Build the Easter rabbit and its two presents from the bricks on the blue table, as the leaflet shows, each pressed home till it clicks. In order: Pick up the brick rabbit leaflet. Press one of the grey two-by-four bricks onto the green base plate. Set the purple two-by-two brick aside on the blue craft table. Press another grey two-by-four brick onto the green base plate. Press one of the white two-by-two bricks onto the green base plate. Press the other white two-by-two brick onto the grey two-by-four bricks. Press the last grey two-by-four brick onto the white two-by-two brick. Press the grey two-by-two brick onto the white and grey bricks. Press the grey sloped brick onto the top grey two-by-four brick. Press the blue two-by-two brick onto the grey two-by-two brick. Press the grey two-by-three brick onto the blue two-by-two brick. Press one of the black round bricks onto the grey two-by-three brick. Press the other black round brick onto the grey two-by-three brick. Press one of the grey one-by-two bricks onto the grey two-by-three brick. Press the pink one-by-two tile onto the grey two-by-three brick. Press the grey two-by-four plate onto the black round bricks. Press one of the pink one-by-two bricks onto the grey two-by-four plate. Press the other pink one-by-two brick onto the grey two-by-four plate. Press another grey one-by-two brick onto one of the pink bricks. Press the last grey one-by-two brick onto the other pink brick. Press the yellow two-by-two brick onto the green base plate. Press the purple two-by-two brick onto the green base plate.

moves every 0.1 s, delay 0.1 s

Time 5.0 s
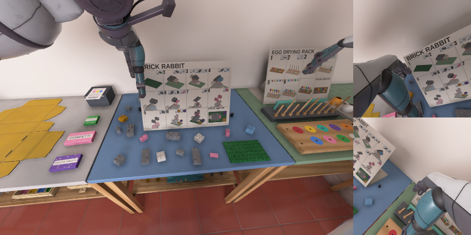C544 R630544341500600500467500594119t521486652i530630654m506630655e674567243 L470548338499600499534500406119t522514652i530370654m506370654e374511268

hold
R498497501 L500498501t500497501i500503501m500504500
R495493502500499500500 L501495502t500493501i500507501m500507500
R486493506500498500500 L502493505500501500500t500490501i500510501m500510500
R476498511500497500500 L503494509t500489500i500510500m500511500
R464502516 L504494513t500490500i500509500m500511500
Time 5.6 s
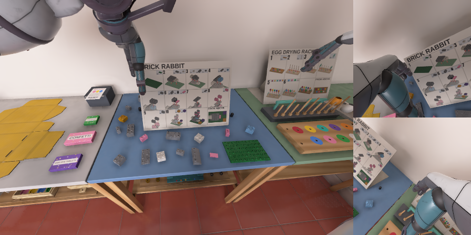C544 R625542343500600500465500594119t521486652i530630654m506630655e675563246 L470545340499600499533500406102t522503653i530382655m506381654e375510269

R456504520500499501500 L505495516500501501500t500490500i500510500m500511500
R450503522 L506494518t500490500i500510500m500510500
R448503523501501501500 L507493520t500489500i500510500m500511500
R448504523501502500500 L508492522500501500500t500489500i500510500m500511500
R451505522501502500500 L508491524t500489500i500511500m500511500e515494511
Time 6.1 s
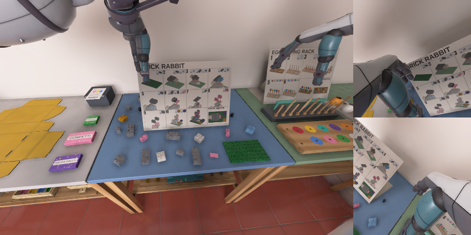C544 R601544354500600499465500594119t521486652i530630654m506630655e674550258 L473542349498600499532499405069t522487653i530397655m506398654e381509274

R456506520 L509491526501502500500t500490500i500511500m500511500e516493511
R464506517501501501500 L510489528501502500500t500491500i500505500m500505500e516493511
R472505514 L511488528501502500500t500498500i500505500m500505500
R479504510 L511487527501503500500t500498500i500504500m500503500
R486502507 L511488527501503500500t500497500m500503500
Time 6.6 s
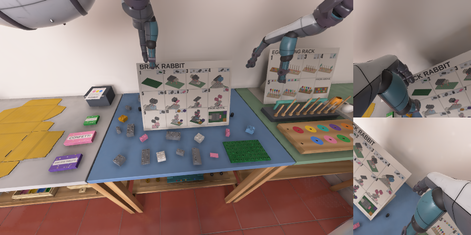C544 R583546362500600500466500594119t521486652i530630654m506630655e671537268 L478537363498600499529499404047t522477653i530409655m506409654e390506280

R494501503 L510488527501504500500i500503500m500501500
L511488527501503499500t500491499i500506499m500503500
L512489527501504499500t499500500i500500499m499500500
L512492527501503499500t500501500i500498500e518496510
L510495526501503500500m500499500
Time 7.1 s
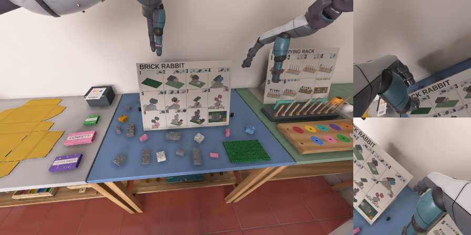C544 R582546363500600500466500594119t521486652i530630654m506630655e671537268 L483531377499600499523499403041t521472653i530412654m505411654e399504286

L510496524t500501500
L509497522501502499500
L509498519
L507498517
L507499515501501500500
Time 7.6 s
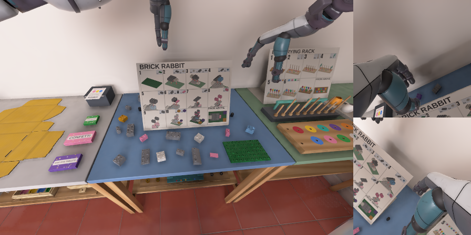C544 R582546363500600500466500594119t521486652i530630654m506630655e671537268 L488530387499600499520499402042t521473653i530411655m506411654e407504291

L505499514
L505500511501502500500
L504499508
L502500505
hold
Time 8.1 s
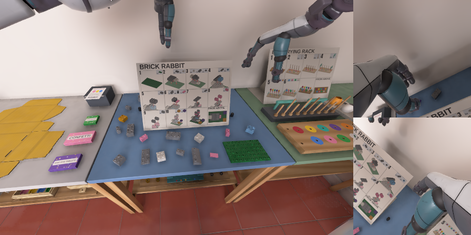C544 R582546363500600500466500594119t521486652i530630654m506630655e671537268 L490529393499600500518500402042t521473653i530411655m506411654e411504293

hold
L500500500
hold
L500499500
R500497500e500496500 L500496500e501501501
R500491499e500491500 L500491500e502505503
R500485499e500486499 L500485499e504505504
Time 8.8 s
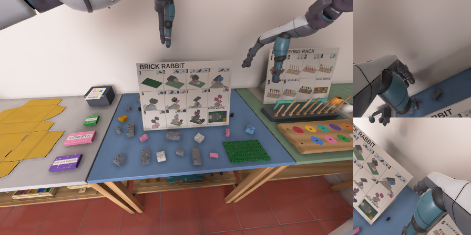C544 R582546363499600500466500594119t521486652i530630654m506630655e671536268 L490529393499600500518500402042t521473653i530411655m506411654e411506293

R500481499e500482500 L500481499e506502504
R500477500e500479500 L500476499e507498503
R500476500e500479500 L501476500e507496503
R500480500e500481500 L500480500e506494502
R500483500e500483499 L500484500e505493501
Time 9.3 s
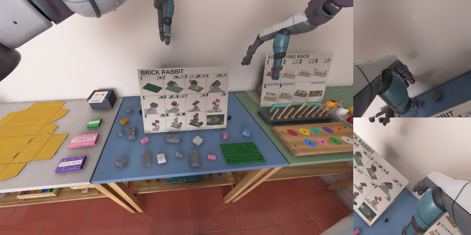C544 R581544364499600500466499594119t521486652i530630654m506630655e670534271 L489526395500600500518500402042t521473653i530411655m506411654e414513297

R500485500501500500500e500483499 L500485500e503492500
R499482500e500481499 L501482501501500500500e504490500
R499481500e500480499 L500481500e504489500
R500481500e500480499 L500482500e504489500
R501482500e500480499 L499482500e504489500
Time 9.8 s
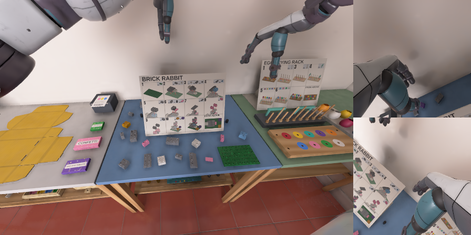C544 R580544366499600501466499594119t521486652i530630654m506630655e670534272 L489526397500600501518501402042t521473653i530411655m506411654e415517299

R500481500e500479499 L500481500e505487500
R500480500e500477499 L500479500e505486500
R500478500e500475498 L500478500e506485500
R500476500e500473498 L500475500e506483499
R500475499e500472498 L501475499e506482499
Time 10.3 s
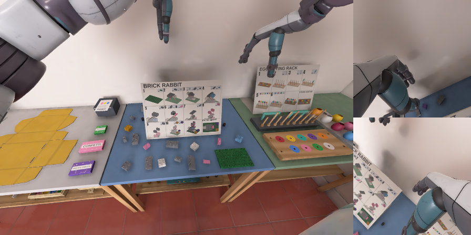C544 R579544369499600501466499594119t521486652i530630654m506630655e669533274 L488527399500600501518501402042t521473653i530411655m506411654e417521301

R500475499e501471497 L500475500e506481498
R500473500e501469497 L500474500e507481498
R500473500e501468496 L500474500e507480498
R500475500e501467496 L500474499e507480497
R500475499e501467495 L500475499e507481497
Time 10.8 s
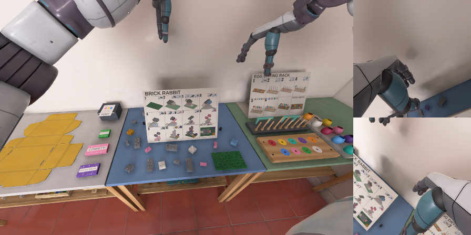C544 R578545372499600501466499594119t521486652i530630654m506630655e668531276 L486527402500600501518501402042t521473653i530411655m506411654e419524304

R500475500e501467494 L500474500e508481497
R500479500e501471495 L501480500e507484497
R501481500e501472495 L501483500e507486496
R501481500e501467493 L500480501e508485495
R500480501e501463492 L499480501e509485495
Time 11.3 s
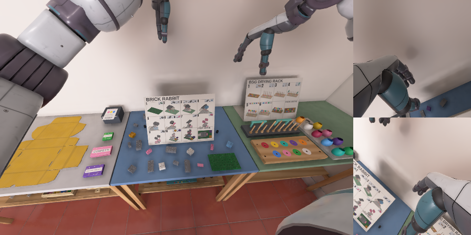C544 R577546377499600501466499594119t521486652i530630654m506630655e667527278 L485529407500600501518501402042t521473653i530411655m506411654e421528307

R500485500e501463492 L500487500e509489495
R499491500e501465492 L500492501e509493494
R500496501499500500500e500472494 L499497502e509499496
R500502501e500486497 L499504502499500500500e507506499
hold
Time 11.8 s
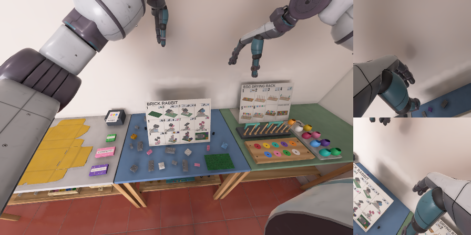C544 R574552384500600500466500594119t521486652i530630654m506630655e665523281 L482535414500600500518501402042t521473653i530411655m506411654e423538311

hold
hold
hold
L501501498500501500500
L502505498500502500500
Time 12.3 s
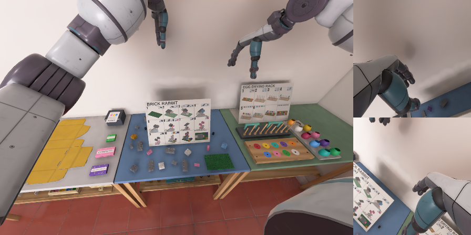C544 R574553383500600500466500594119t521486652i530630654m506630655e665523281 L482536414500600500518500402042t521473653i530411655m506411654e424538311

L505517497500503501500
L508527496501504501500
L512537495500504500500
L515541494500503500500
L519545493
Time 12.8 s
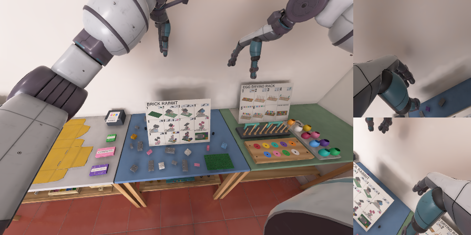C544 R574553383500600500466500594119t521486652i530630654m506630655e665523281 L486548412499600500512500401042t521473653i530411655m506411654e422549310

L521549492e500531497
L522550493500500499500e501530496
L521551493e502530496
L519551493
L516552494
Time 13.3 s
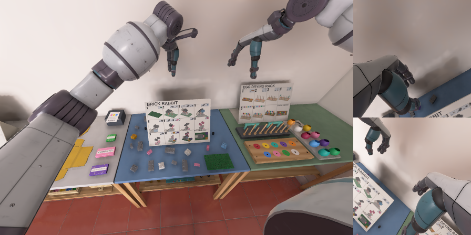C544 R574552383500600500466500594119t521486652i530630654m506630655e665523281 L497573408499600500511500401042t521473653i530411655m506411654e423564309

L512550495500501500500
L509546497
L505540498e499521494
L503533499e499516495
L501526500e498512495
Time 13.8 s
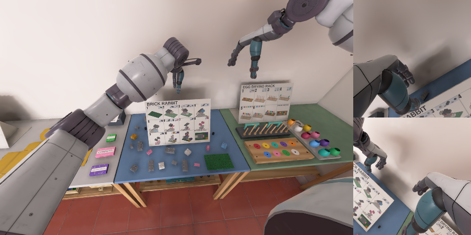C544 R574552383500600500466500594119t521486652i530630654m506630655e665523281 L502596406499600500510500401042t521473653i530411655m506411654e424577305

L501520500
L501511500
hold
hold
hold
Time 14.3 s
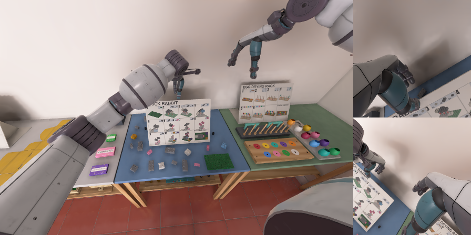C544 R574552383500600500466500594119t521486652i530630654m506630655e665523281 L502603406499600500510500401042t521473653i530411655m506411654e424580304

hold
L499502500495500499500
L499505501490500499500
L499507502485500498500
L500509501483500498500e515482509
L500511498482500498500e513477511
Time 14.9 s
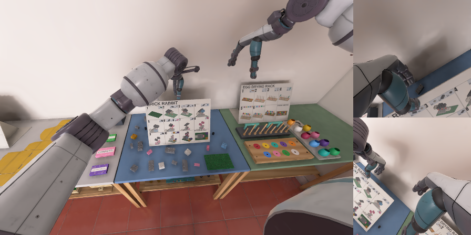C544 R574552383500600500466500594119t521486652i530630654m506630655e665523281 L502605406502599485510485402042t521473653i530411655m506411654e429576307

L500513496482500499500e512474510
L501517494481500499500e514478508
L501518494482500499500t500498500i500502500m500502500e516480508
L500519493482500498500t500495500i500505500m500505500e518484507
L501518493483500498500i500505500m500505500e519487506
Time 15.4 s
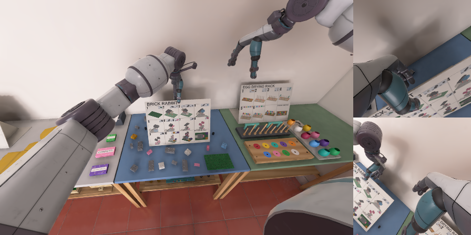C544 R574552383500600500466500594119t521486652i530630654m506630655e665523281 L502613402504589455509455411040t522472653i530412655m506412654e436566312

L500513495487500499500t500496500i500505500m500505500e517489504
L501511495491500499500t500496500i500505500m500505500e512493503
Li500505500m500505500
L500501499t500496500i500506500m500505500
Lt500496500i500506500m500505500
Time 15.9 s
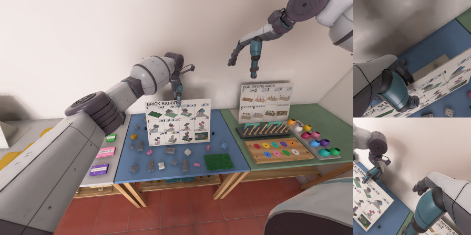C544 R574552383500600500466500594119t521486652i530630654m506630655e665523281 L503617399506580440508440421025t522466653i530420655m506420655e441562313

Lt500496500i500506500m500505500
Lt499496500i500506500m500505500
Lt499496500i500506500m500505500
Lt500496500i500506500m500505500
L500500500t500495500i500501500m500505500
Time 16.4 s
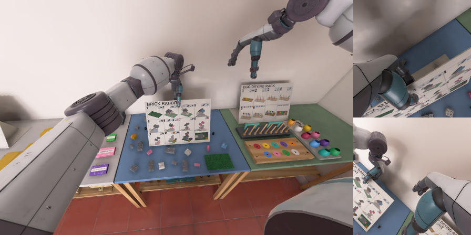C544 R574552383500600500466500594119t521486652i530630654m506630655e665523281 L503618399506580440508440420011t521460653i530429655m506428655e441562313

Lt500495500i500499499m500505500
Lt500495500m500506500
Lt500495500m500500499
Lt500497500
Lt501490496i500506498m500505497
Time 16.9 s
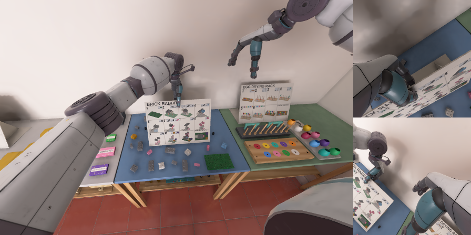C544 R574552383500600500466500594119t521486652i530630654m506630655e665523281 L503618399506580440508440420003t521453654i530429654m506431655e441563313

Lt502481492i500513495m501511496
Lt503473488i500518493m501514495
hold
R500500500 Li499515494
hold
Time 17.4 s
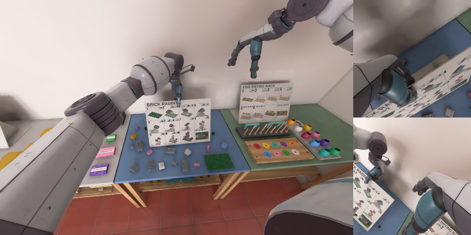C544 R574552383500600500466500594119t521486652i530630654m506630655e665523281 L503618399506580440508440420000t522451652i531433653m506433655e441563313

L500498500
L500489500m501511494e500489501
L500479500e498478503
L500472500e497472504
L500474499e497473503
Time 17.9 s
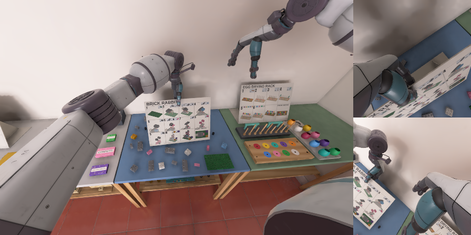C544 R574552383500600500466500594119t521486652i530630654m506630655e665523281 L503613399506580441508440420000t522451652i530433653m506434655e440556313

L500473500e497472503
L499471501e499470503
L500474500e500472502
L500473500e501472501
L500473500e502476501
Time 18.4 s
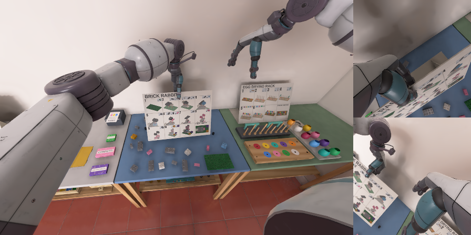C544 R574552383500600500466500594119t521486652i530630654m506630655e665523281 L503600399506580441508440420000t522451652i530433653m507434655e439542314

L499471500
L498466500499500500500
L496462500
L492473499
L489489498
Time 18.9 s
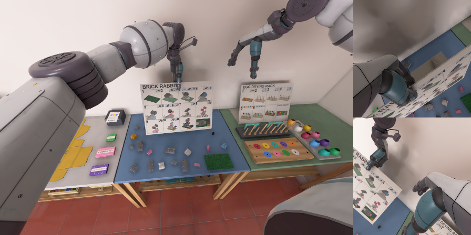C544 R574552383500600500466500594119t521486652i530630654m506630655e665523281 L502584399506580440508440420000t522451652i530433653m507434655e439534314

L484499498e487497498
L480499499e483492496
L475499499e480489495
L473499498e478492494
L469499497e476496494
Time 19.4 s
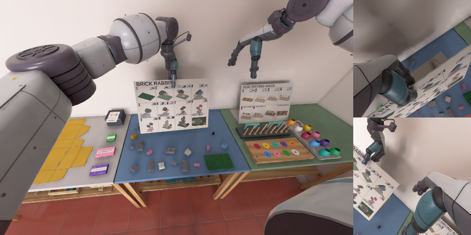C544 R574552383500600500466500594119t521486652i530630654m506630655e665523280 L492583398506580440508440420000t522451652i530433653m507434655e430530312

L466499497
L463499497
L461500497
L458500497
L456498497e472498489
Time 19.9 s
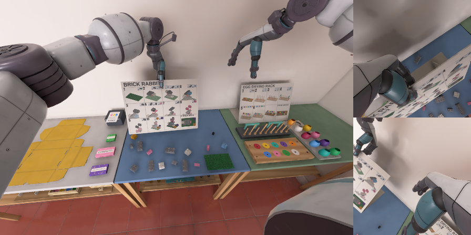C544 R574552383499600500466500594119t521486652i530630654m506630655e665523280 L474583396506580440508440420000t522451652i530433653m507434655e416531308

L455498496e472497488
L455498496e473498488
L454500496e474501488
L453500497e475501487
L453499497e476500487
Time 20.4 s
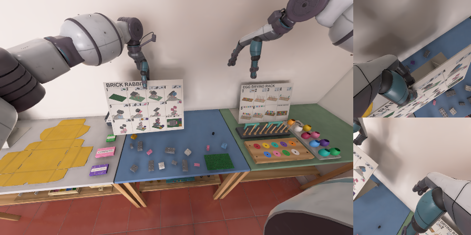C544 R574552383499600500466500594119t521486652i530630654m506630655e665523281 L452583394506580440508440421000t522451652i530433653m507434655e402531301

L454499496e478500487
L455499496
L456498497
L458500497
L460500497t503474489m500512494
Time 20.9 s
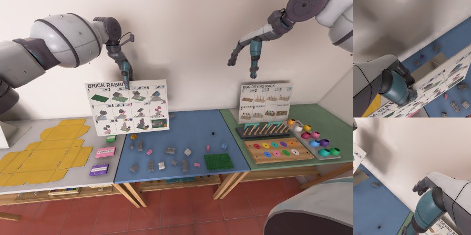C544 R574552383500600500466500594119t521486652i530630654m506630655e665523281 L429583392506580440508440421000t522451652i530433653m507434655e391532295

L462498497e486497490
L464499497
L468499497
L471499497500500501500
L475499498
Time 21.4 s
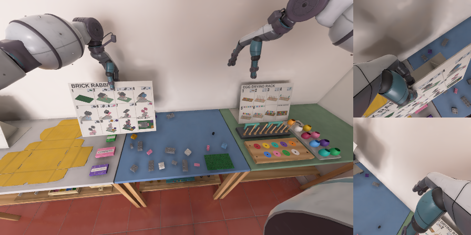C544 R574552383500600500466500594119t521486652i530630654m506630655e665523281 L411583390506580440508440421000t522451652i530433653m506434654e385532291

L479499498
L483499499
L485499499
L490499499
L494499499
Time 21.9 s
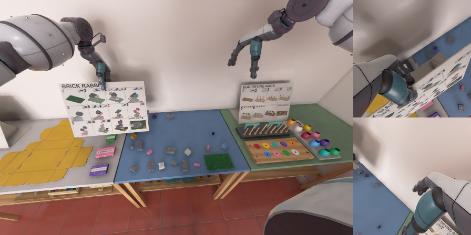C544 R574552383500600500466500594119t521486652i530630654m506630655e665523281 L402583389506580440508440421000t522451652i530433653m506434655e383532289

hold
hold
hold
hold
hold
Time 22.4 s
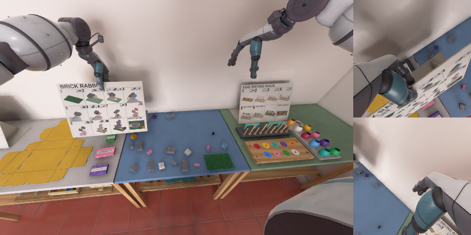C544 R574552383500600500466500594119t521486652i530630654m506630655e665523281 L401583389506580440508440421000t522451652i530433653m506434655e383532289

Ri499500500m500492500
Ri496500500m500468494
Ri493500499m501439471
Ri493500499m502437446 Lt502474489
Rm502462453
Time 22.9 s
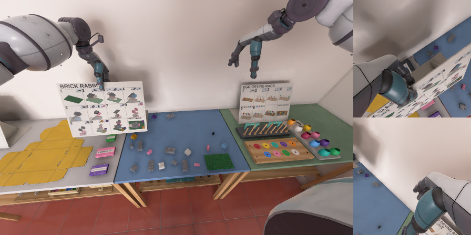C544 R574552383500600500466500594097t521486652i524629653m506579636e665523281 L401583389506580440508440421000t522451652i530433653m506434654e383532289

hold
Rm501497491
Rm501499493
hold
Rm500500497
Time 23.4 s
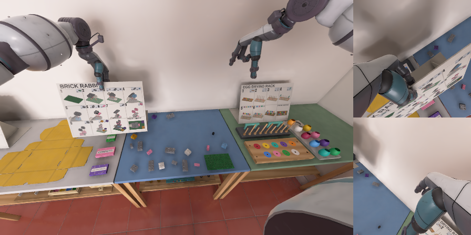C544 R574552383500600500466500594085t521486652i522629653m509554595e665523281 L401583389506580440508440421000t522451652i530433653m506434655e383532289

hold
hold
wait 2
R503500497t500503501i500490502
R506501492501499499500t500507501i500486502
R510508487t500509501i500485501
